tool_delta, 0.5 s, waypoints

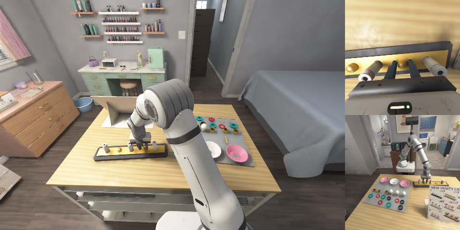R -178 647 480, 0 100 7, 100 -1 6, 32. Base. Camera 1514, 0 63 78, 100 0 0

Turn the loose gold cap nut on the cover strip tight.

R500499500500492500500 B500500500
